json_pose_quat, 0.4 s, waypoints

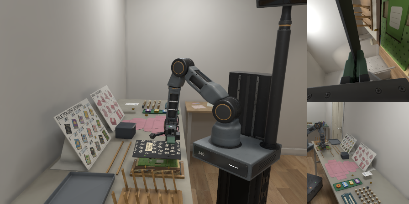R 254 -182 114, 70 70 -17, -11 -13 -98, 2. Base. Camera 1064 593 581, -65 -73 -22, -75 66 1
{"arm": {"position": [0.254, -0.182, 0.114], "rotation": [0.592, -0.710, 0.287, -0.250], "gripper": 0.002}, "base": [0.000, 0.000, 0.000]}

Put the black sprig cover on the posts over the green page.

{"arm": {"position": [0.251, -0.181, 0.112], "rotation": [0.596, -0.704, 0.293, -0.253], "gripper": 0.000}}
